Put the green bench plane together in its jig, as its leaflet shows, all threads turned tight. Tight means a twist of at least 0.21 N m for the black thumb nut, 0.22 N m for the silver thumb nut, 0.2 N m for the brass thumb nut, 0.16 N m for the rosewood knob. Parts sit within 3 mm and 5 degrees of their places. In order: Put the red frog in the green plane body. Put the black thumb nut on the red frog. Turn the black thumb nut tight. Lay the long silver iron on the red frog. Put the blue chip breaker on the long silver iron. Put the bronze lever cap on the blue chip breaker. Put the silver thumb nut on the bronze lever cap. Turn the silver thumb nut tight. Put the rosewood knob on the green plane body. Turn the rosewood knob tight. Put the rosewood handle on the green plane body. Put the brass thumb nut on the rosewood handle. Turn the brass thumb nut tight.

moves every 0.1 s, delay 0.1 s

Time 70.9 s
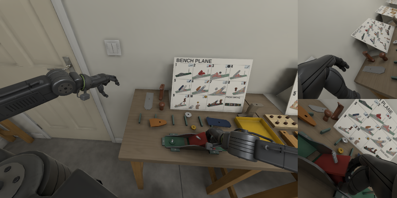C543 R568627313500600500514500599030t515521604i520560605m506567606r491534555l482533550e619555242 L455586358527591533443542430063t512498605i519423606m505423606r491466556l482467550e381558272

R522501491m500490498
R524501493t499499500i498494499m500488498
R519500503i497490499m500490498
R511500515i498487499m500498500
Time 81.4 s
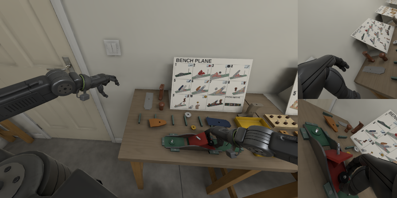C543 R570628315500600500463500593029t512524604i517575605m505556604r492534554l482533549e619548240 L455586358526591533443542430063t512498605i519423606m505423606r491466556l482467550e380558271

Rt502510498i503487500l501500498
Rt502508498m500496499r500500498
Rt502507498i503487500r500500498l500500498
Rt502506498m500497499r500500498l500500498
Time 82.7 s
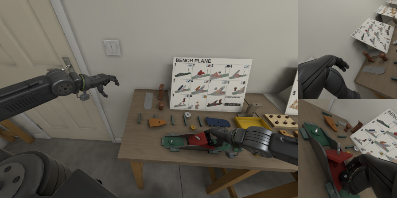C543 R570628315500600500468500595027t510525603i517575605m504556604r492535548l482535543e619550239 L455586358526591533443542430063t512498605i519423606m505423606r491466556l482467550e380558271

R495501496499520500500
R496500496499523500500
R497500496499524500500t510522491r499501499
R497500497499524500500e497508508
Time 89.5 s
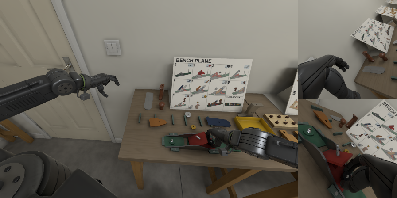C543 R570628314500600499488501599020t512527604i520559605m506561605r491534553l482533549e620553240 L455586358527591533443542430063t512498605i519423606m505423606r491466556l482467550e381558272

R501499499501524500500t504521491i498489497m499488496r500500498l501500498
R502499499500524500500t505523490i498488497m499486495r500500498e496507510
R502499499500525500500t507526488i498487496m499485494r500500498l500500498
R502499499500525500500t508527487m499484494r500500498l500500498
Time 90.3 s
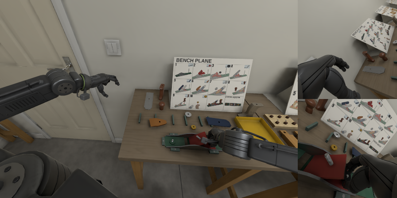C543 R570627314500600499542501591018t508528603i522558605m506561605r492534549l482533544e616558247 L455586358527591533443542430063t512498605i519423606m505423606r491466556l482467550e381558272

R502499498t513527487r500501499l500501499
R501499498500500500500
hold
Rt514527487i496486496m498484494r500501499l500501500
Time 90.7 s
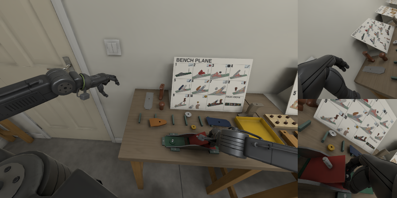C543 R569627314500600500545500589018t508528603i522558605m506561605r492535548l482534543e616559248 L455586358527591533443542430063t512498605i519423606m505423606r491466556l482467550e381558272

hold
Rt515527486i496486495
Rt513526487m500485494
Rt507513496i498493498m500493498
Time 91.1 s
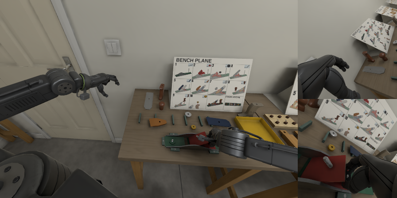C543 R569627314500600500544500590017t516529603i521557605m504561605r492535547l482535543e616558248 L455586358527591533443542430063t512498605i519423606m505423606r491466556l482467550e381558272

R502500498t492499500i501500500m501500500
Rt490496501i501502500m500501500
Rt492496500i501503500m500502500
Rt494498499i500503500m500502500
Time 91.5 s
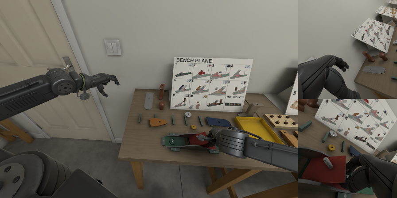C543 R569627314500600500545500589023t512526604i522560605m505563605r492535547l482535543e616559248 L455586358527591533443542430063t512498605i519423606m505423606r491466556l482467550e381558272

Rt497497500i500503501m500503500
Rt499491500i499504500m500503500r500499503l500499503
Rt502492501i498503500m500501500
Rt503494501i498500500m500498500r500498504l501498503
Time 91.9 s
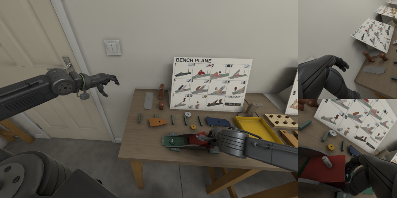C543 R569627314500600499545501589033t510519604i521564605m505566605r492534550l482534545e615559248 L455586358527591533443542430063t512498605i519423606m505423606r491466556l482467550e381558272

Ri499498500m500496500r500499505l501499504
Rt503497501
hold
Rt502497500r500500501l500500501
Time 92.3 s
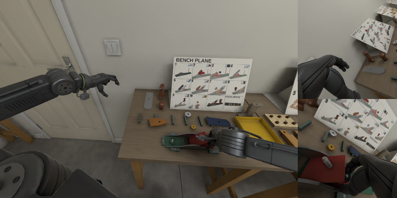C543 R569627314500600499545501589031t513518604i520562605m505563605r492533555l482533549e615558248 L455586358527591533443542430063t512498605i519423606m505423606r491466556l482467550e381558272

Rt501496500l500500501
Rt501496500r500500501
Lt500501500i499498500m500506499
Rt501496501 Lt500505500i497494500m499523490
Rt500495501 Lt500510499i495490499m499534475
Lt500510499i494491498m500531466
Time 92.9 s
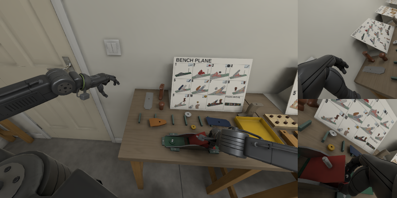C543 R569627314500600499545501589032t513518604i520562605m505563605r492533556l482533550e615558248 L455586358527591533443542430059t512503605i517416605m504447594r491466556l482467550e381558272

Lt500507499m501516469
Li498498499m500505485
Rt500494500 Lm501502494
Lm500501496
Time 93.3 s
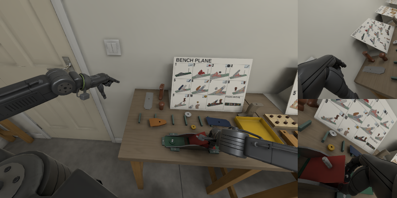C543 R569627314500600499545501589032t513518605i520562605m505563605r492533556l482533550e615558248 L455586358527591533443542430060t512510603i513412604m505463566r491466556l482467550e381558272

hold
Rt499494500
hold
Rt499494501
hold
Rt499493501
hold
hold
hold
hold
Rt498492500
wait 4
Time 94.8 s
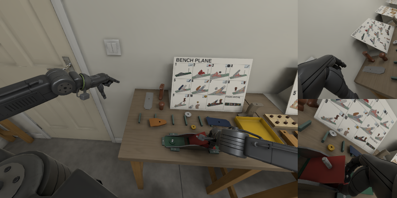C543 R569627314500600500545501589032t513517605i520562605m505562605r492533556l482533550e615558248 L455586358527591533443542430060t512510603i513412604m505464562r491466556l482467550e381558272

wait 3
Rt498492501
hold
hold
Rt498491500
hold
R500493496e501492500 L503498497501503503500t500492500i500506501
R501479494e500478498 L508496495501507507500t500488497i500511496
R506461489503500499500e505467488 L517499493501514512500t500486490i500512491
R514445485506499497500t500502500m501499500e509454475 L527506493500521517500t500494494i500508489
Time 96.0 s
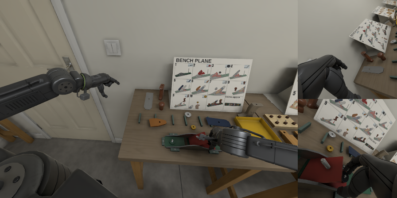C543 R570622313500600500545500589040t511509605i520562605m505563605r492533556l482533550e616553247 L457586357523592532436539434041t513498600i513425602m505464562r491466556l482467550e381558274

R523435479509498495500t501506500e513455459 L536514496498528520500t500496494i500501494
R530433475511497494500t501507500e516462444 L541521501496531521500t500496498i500501500
R535435470513496493500e518476430 L544527508493533519500t500491497i500507500m500500498r500500498l500500499
R539439466513496493500 L546532515492534518500t500500499i500500499m500499500r500501500l500501500
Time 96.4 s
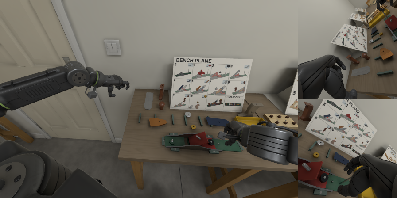C543 R579600306506599513542486590034t512515605i520562605m506562606r492533556l482533550e621540230 L469592358510597522411519459032t513491595i513429597m505464562r491466555l482467550e388557291

R543443463513496493500 L547536524491533515500i500498498m500500501
R546447461513496493500 L548540534491532513500r500500501l500500501
R550452459512496493500 L547542542491528509500
R553458457511495494500 L545543549492522506500
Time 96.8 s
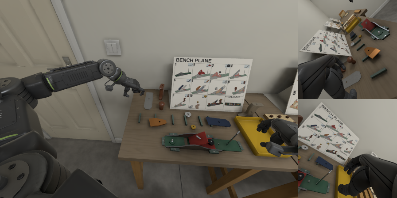C543 R594582295512595528536470588033t512516605i520562605m506562606r492533556l482533550e625544200 L484605368500600508400501495035t513494594i513427595m505464562r491466556l482467550e406558315

R556464455509495495500 L539541550493516503500
R559472452507495497500 L532538548496510500500
R560483451505495499500 L523534541498505499500
R560497451503495500500e467546448 L516529532499500499500
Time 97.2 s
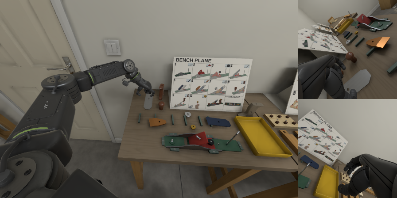C543 R613572280514592537529461587033t512516605i520562605m506562606r492533556l482533550e617560173 L496619384500600500401500511036t513494594i513427595m505464562r491466556l482467550e431566329

R555512456502495501500e469539460 L508521521
R546527463502496500500 L503512511
R532535473
R518536483501499499500 L498501502
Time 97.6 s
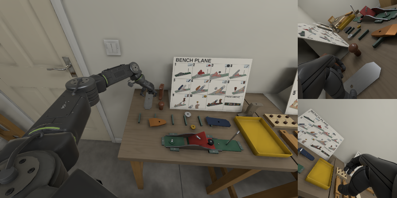C543 R629578268511591540525458587033t512516605i520562605m506562606r492533556l482533550e607572160 L498624389500600499400500510036t513494594i513427595m505464562r491466556l482467550e440569331

R508528492
hold
R500507499
hold
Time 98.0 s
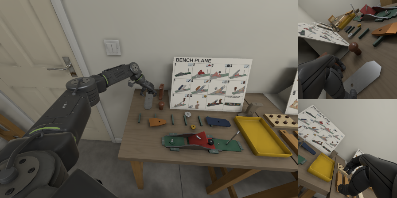C543 R632586266511591540525458587033t512516605i520562605m506562606r492533556l482533550e605574158 L498624390500600500400500509036t513494594i513427595m505464562r491466556l482467550e440569331

hold
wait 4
L498499499
hold
hold
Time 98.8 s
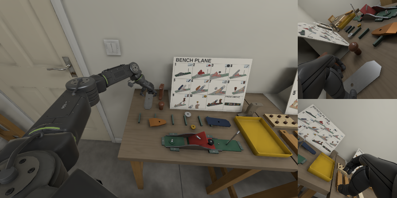C543 R632586266511591540525458587033t512516605i520562605m506562606r492533556l482533550e605574158 L498624390500600500400500509036t513494594i513427595m505464562r491466556l482467550e440569331

hold
R499499499
hold
L500501499
L500507500
L500515500
L500520500e509507500
